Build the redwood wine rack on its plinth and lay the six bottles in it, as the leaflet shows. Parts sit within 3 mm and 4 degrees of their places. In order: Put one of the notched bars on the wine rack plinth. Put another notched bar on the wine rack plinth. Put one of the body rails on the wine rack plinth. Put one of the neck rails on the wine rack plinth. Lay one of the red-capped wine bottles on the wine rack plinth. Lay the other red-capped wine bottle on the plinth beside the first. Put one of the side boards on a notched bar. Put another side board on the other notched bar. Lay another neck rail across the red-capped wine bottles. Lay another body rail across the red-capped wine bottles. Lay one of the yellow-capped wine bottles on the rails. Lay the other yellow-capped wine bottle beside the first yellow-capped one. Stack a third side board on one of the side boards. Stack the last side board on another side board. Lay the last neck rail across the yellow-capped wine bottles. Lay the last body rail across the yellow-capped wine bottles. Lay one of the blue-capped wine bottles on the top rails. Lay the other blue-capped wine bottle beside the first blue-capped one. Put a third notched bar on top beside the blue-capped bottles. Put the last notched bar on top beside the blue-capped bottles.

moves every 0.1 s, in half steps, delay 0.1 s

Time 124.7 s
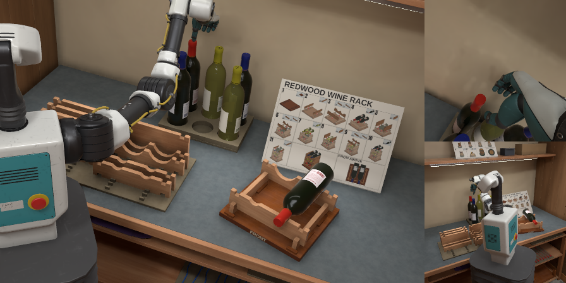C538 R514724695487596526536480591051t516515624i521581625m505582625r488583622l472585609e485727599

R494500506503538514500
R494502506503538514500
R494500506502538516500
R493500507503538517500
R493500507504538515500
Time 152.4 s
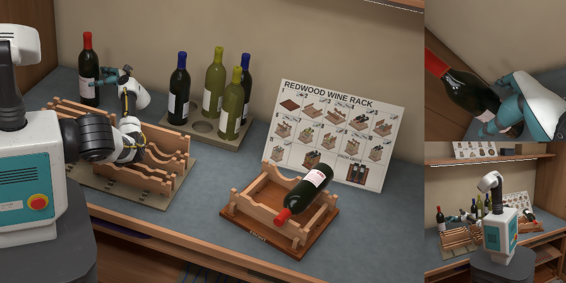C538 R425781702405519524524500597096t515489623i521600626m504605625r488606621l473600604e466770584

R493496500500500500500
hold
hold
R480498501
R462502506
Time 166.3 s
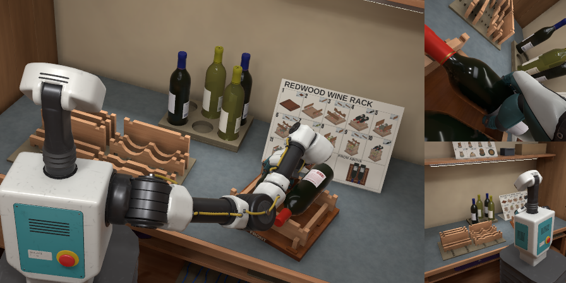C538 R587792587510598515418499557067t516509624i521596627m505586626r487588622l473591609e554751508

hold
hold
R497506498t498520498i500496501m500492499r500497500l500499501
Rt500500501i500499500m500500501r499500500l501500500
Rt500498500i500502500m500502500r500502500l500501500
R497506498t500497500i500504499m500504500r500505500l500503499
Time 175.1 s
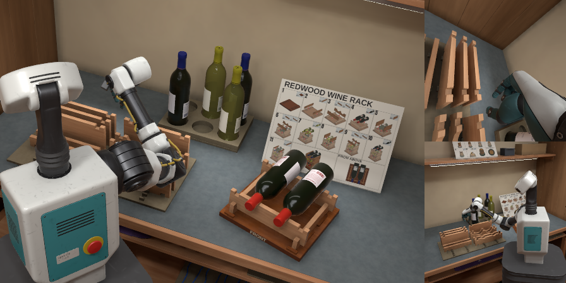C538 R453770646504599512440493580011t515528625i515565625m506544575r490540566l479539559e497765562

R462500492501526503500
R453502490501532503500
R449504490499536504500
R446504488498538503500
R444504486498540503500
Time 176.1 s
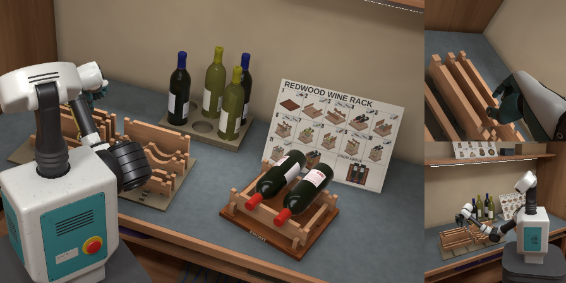C538 R430772642503600507493493600011t515528625i515565625m506544575r490540566l479539559e457773556

R446508490499540502500
R449510490498538503500
R452512492499536504500
R461512493501530503500
R468508493501524503500
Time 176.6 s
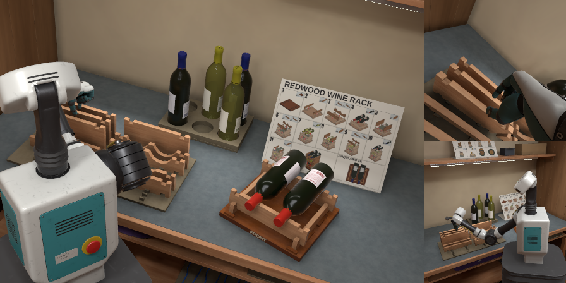C538 R418776640502600505525494597011t515528625i515565625m506544575r490540566l479539559e441769551

R482504495499514502500
hold
hold
hold
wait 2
R501506496
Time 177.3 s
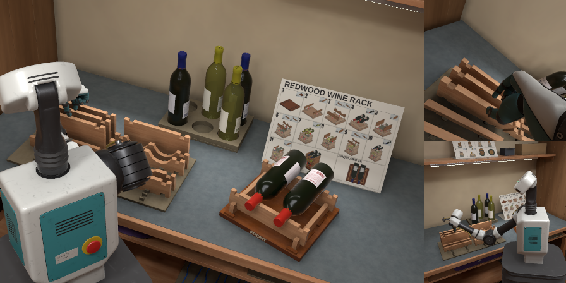C538 R415777640502600505533495594011t515528625i515565625m506544575r490540566l479539559e437767551

R499518494
R499530494
R499532497
R499532497
R499526497
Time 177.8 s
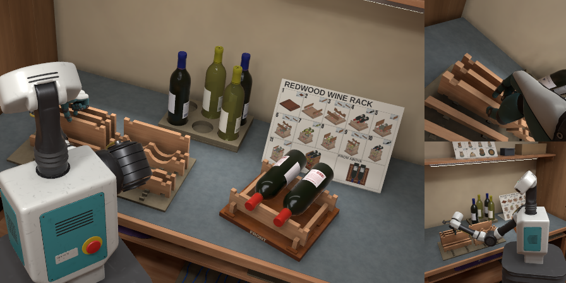C538 R415783640502600505533495594011t515528625i515565625m506544575r490540566l479539559e438769549

R499516497
hold
hold
hold
Rt500507500i501495500
hold
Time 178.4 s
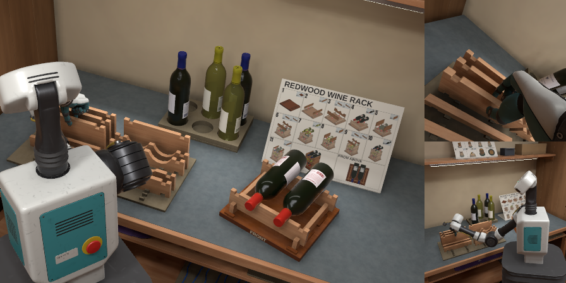C538 R415786640502600505533495594011t515528625i515565625m506543575r490540566l479539559e439771548

Rt500507500
Rt500506500i500495500
Rt500503499i500498499
Rt500506498i500494498m500500498r500500499l500500499
Rt501510496i502490496m500500497r500500497l501500497
hold
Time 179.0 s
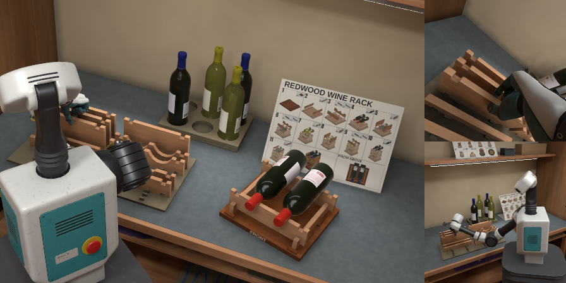C538 R415786640502600505533495594002t515535625i516561625m506544574r490540566l479539559e439771548

Rt501510497i502490497m500500497r500500497
Rm500500497r500500497l501500498
Rm500500497l501500498
Rm500500497r500500497l500500498
Rm500500497r500500497l500500498
Rl501499501
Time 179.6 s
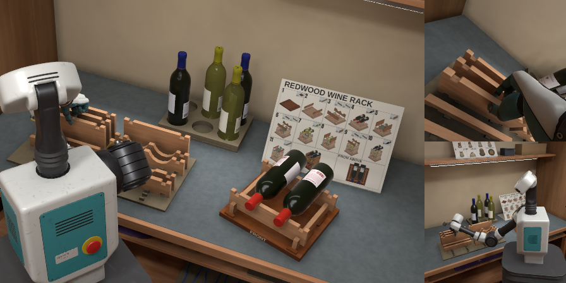C538 R415786640502600505533495594001t515535624i516560625m506544569r490540561l479539555e439771548

hold
hold
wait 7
R499478497
R499456497
R499424497
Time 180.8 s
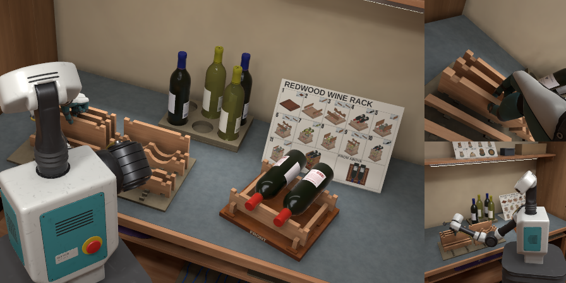C538 R415785640502600505533495594001t515535624i516560625m506544567r491540559l480538555e439770548

R502402497
R504382498
R508376498
R513378499
R521384502
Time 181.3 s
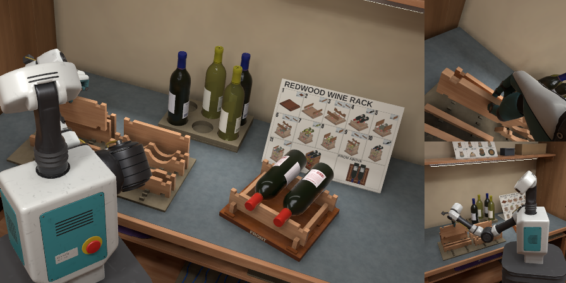C538 R416761640502600505533495594001t515535624i516560625m506544567r491540559l480538555e435761554

R535402505500502500500
R548424511500504500500
R554444520500508500500
R551458525500512500500
R534474518500510500500
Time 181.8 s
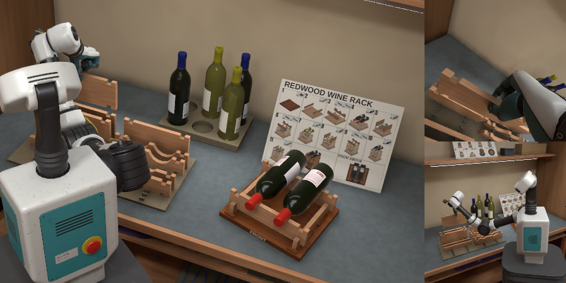C538 R425742643502600505536495593001t515535624i516560625m506544567r491540559l480538555e436750563

hold
hold
hold
hold
hold
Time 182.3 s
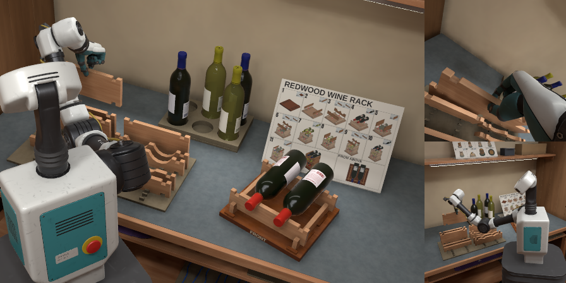C538 R428741645502600504539495592001t515535624i516560625m506544567r491540559l480538555e438747566

B500500496
B501500489
B502499480
B502499471
B502499463
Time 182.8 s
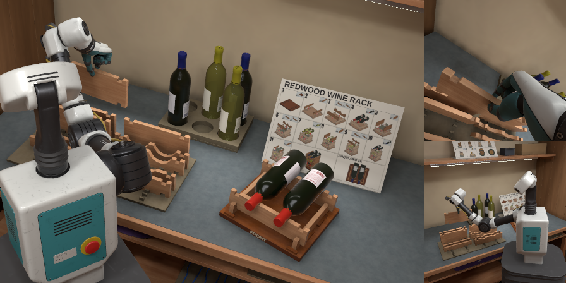C538 R435741646502600504543495590001t515535624i516560625m506544567r491540559l480538555e441748566

B503499455
B504499449
B504498441
B505498436
B505498431
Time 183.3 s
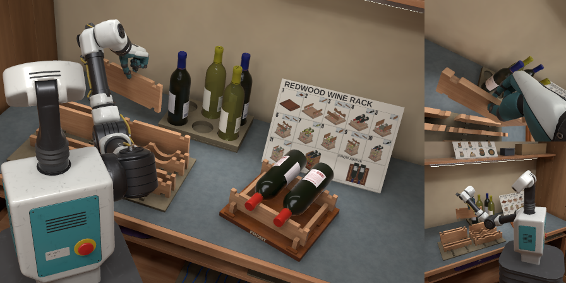C538 R467741646503600504558495581001t515535624i516560625m506544567r491540559l480538555e457748567

B505498425
B505498421
B506498419
B506497416
B506497415
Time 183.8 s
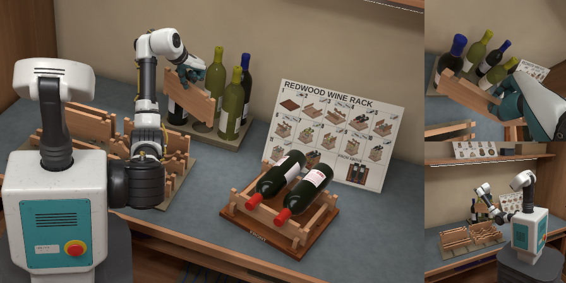C538 R515740635504600503579495562001t515535624i516560625m506544567r491540559l480538555e483748562

B506497414
B506498414
B506498416
B506498418
B506497420
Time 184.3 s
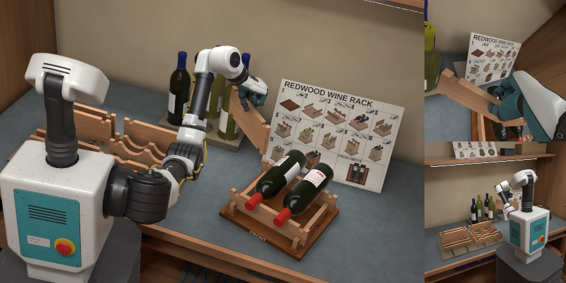C538 R563741608504600502594495535001t515535624i516560625m506544567r491540559l480538555e509748549

B506497423
B505498427
B504498434
B504498439
B504498446
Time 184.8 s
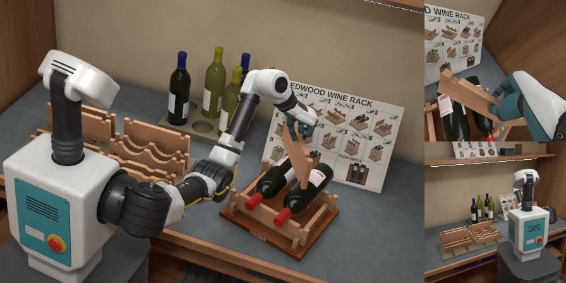C538 R595741575505600501599495509001t515535624i516560625m506544567r491540559l480538555e528748531

B504499452
B503499461
B502499468
B502500476
B501500485
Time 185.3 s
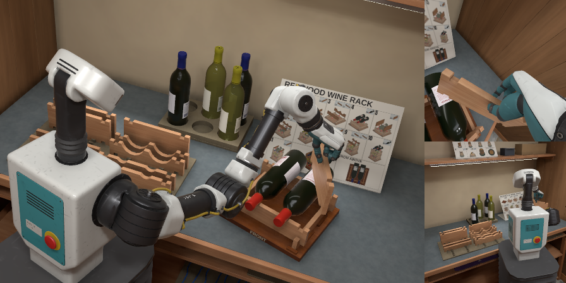C538 R609741553505600500600495494001t515535624i516560625m506544567r491540559l480538555e537748518

B500500494
hold
hold
R497498501500506500500
R499504502500510500500
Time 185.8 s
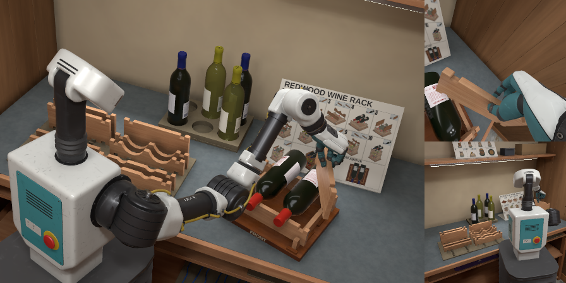C538 R610741550505600500600495492001t515535624i516560625m506544567r491540559l480538555e538748515

R501510503501518498500
R502514504501524498500
R504520505501532498500
R506524506501536498500
R507530507501538498500
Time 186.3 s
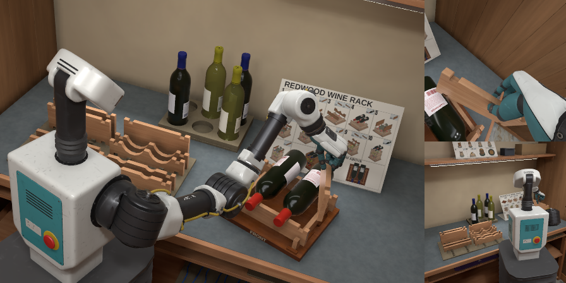C538 R611745551505600500596495473001t515535624i516560625m506544567r491540559l480538555e537747517

R506534509500538500500
R505540511500538500500
R502544511501536498500
R498544511501530498500
R494540508501524498500
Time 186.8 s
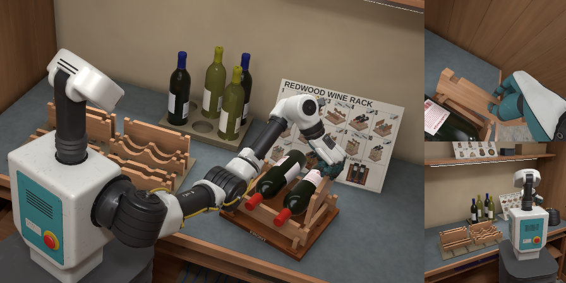C538 R613755553505600498584495446001t515535624i516560625m506544567r491540559l480538555e536744519

R495524504
R496508502
hold
R496494499502500501500
hold
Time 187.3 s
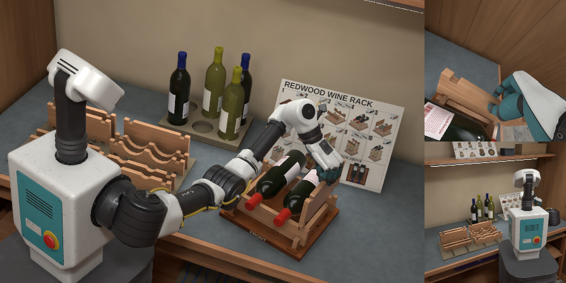C538 R613760554505600498579495439001t515535624i516560625m506544567r491540559l480538555e535743520

hold
hold
hold
hold
R499496497
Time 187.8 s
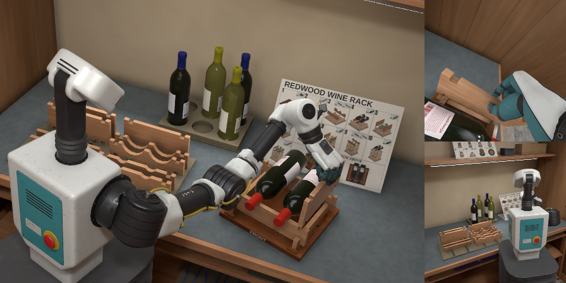C538 R613760554505600499579496439001t515535624i516560625m506544567r491540559l480538555e535743520

hold
hold
hold
R496504499497502501500
R494516501494502501500
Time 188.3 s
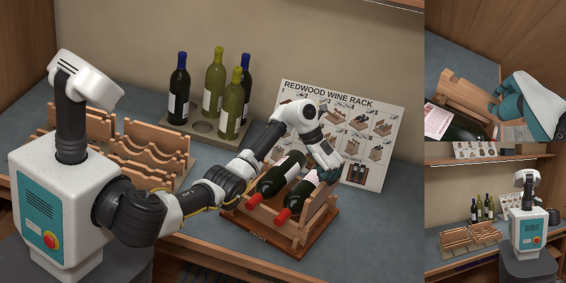C538 R613760554505600499579496439001t515535624i516560625m506544567r491540559l480538555e535743520

R494524501
R496522502
R497518501
R497516501
R497516498
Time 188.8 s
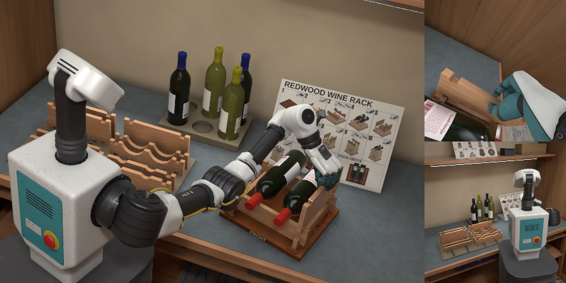C538 R613766554504600496579495438001t515535624i516560625m506544567r491540559l480538555e535744520

R497516498
R497516498
R496518499
R496512499
hold
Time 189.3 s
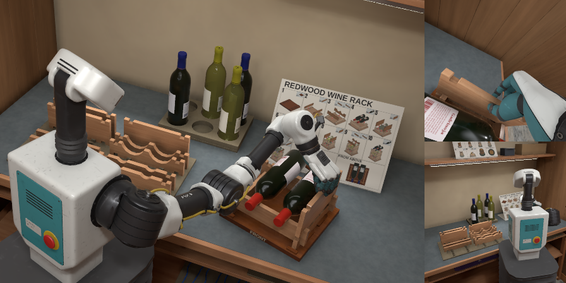C538 R613771554504600497578495438001t515535624i516560625m506544567r491540559l480538555e534747519

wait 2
Rt501505499i501495499l500500501
Rt500499500i500499500l500500501
Rt500498500i500502500l501500500
Rt500496500i500504500l501500500
Rt500496500i500505500
hold
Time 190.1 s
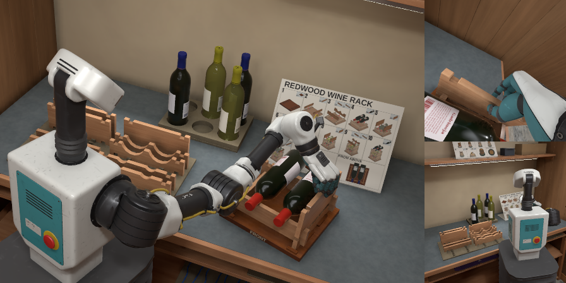C538 R613771554504600497579495438006t515532625i517563625m506544567r491540559l480538555e534747519

Rt500497500i499501500m500500502r500500503l500500501
Rm500501504r500500504l500500502
Ri499500500r500499503
Rm500501504r500500502
Rr500500502l500500501
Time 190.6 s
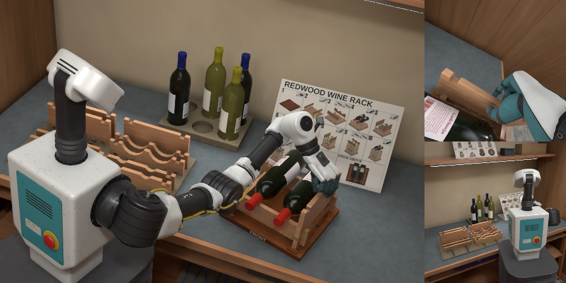C538 R613771554504600497579495438011t515529625i516565626m506545570r491539562l479538557e534747519

Rm500500502l500500501
Rm500500502r499500502
R498494499l500501501
R498480499m500499501r500500502
R496462499m500499501l500501501
R492452502500496500500r500501501
R486456507500490500500
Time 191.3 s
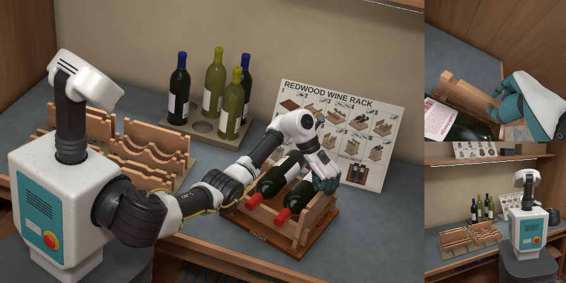C538 R613769554504600497579495438011t515529625i515565626m506544574r490540566l479539559e534746519

R478468514500482500500
R471480522500474500500
R464492529500466500500
R460496531500460500500
R458500534500458500500
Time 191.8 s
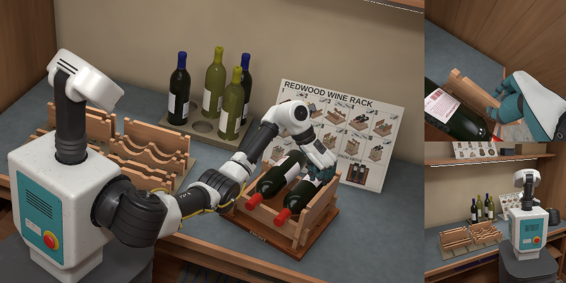C538 R608762558505600497587495452011t515529625i515565626m506543574r490540566l479539560e531748520

R463502533500460500500
R469506532502466501500
R476504525503474499500
R484502513501484498500
R491498506
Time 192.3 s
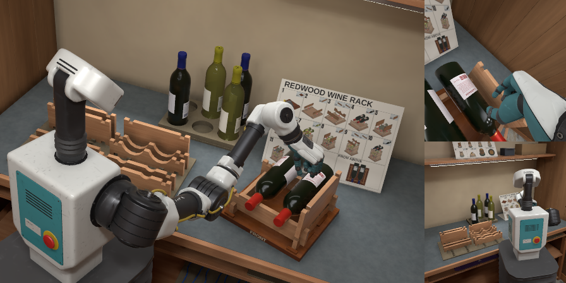C538 R601764566505600499598495480011t515529625i515565626m506543574r490540566l479539560e525755520

hold
hold
hold
B500500501
B500501507
B499501517
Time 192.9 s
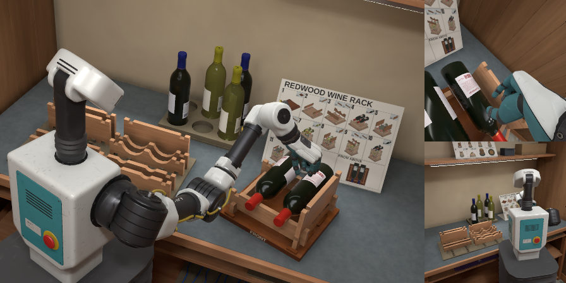C538 R600764567506600500598494483011t515529625i515565626m506543574r490540566l479539560e524756521

B498502527
B498503536
R497496498500500500500 B498504545
R496496499 B497505552
B496505559
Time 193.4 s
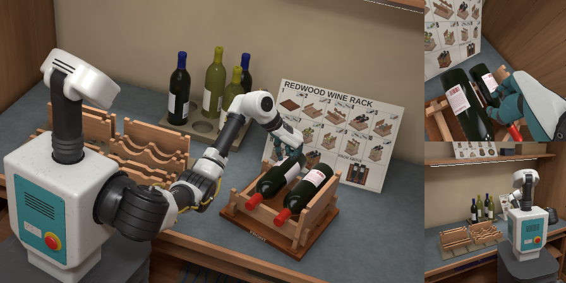C538 R586764585505600500600495495011t515529625i515565626m506543574r490540566l479539560e518756529

B496506565
B496506572
B495507576
B495507581
B495507583
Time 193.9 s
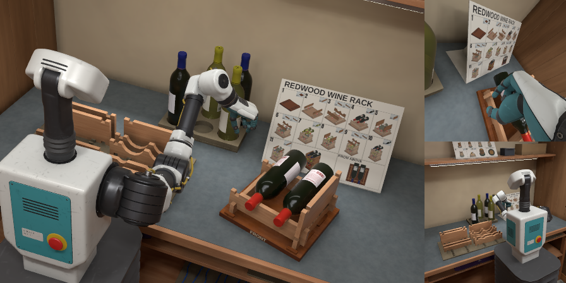C538 R551764617505600501598495521011t515529625i515565626m506543574r490540566l479539560e500756544

B495507584
B494507585
B495507585
B495507584
B495507582
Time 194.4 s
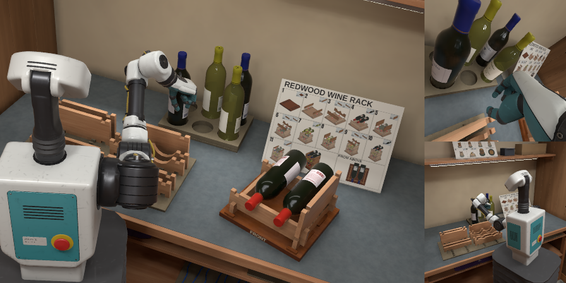C538 R501764641504600503587495549011t515529625i515565626m506543574r490540566l479539560e474756557

B495507577
B496506572
B496506566
B496505560
B497505554
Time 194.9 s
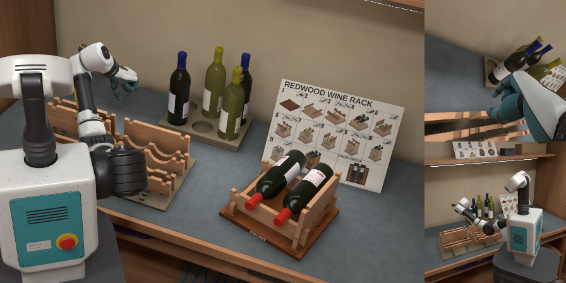C538 R452764650504600504571495570011t515529625i515565626m506543574r490540566l479539560e448756561

R499496497 B497504547
B498503537
B498502529
B499502520
B499501510
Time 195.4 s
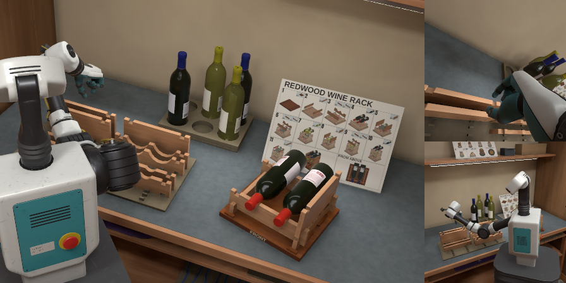C538 R426764649503600504560495580011t515529625i515565626m506543574r490540566l479539560e433756561

hold
hold
hold
hold
hold
R495502497500496500500
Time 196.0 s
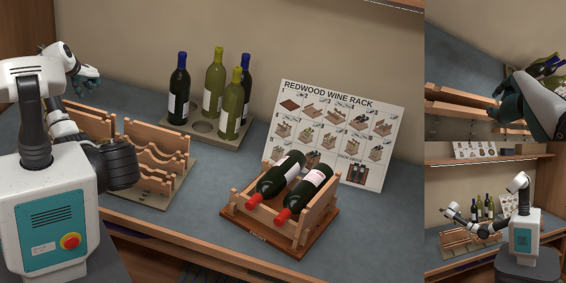C538 R424764649503600505559495580011t515529625i515565626m506543574r490540566l479539560e432756560

R492512497500490500500
R487524498500482500500
R484532499500476500500
R479538498500472500500
R479540498500470500500
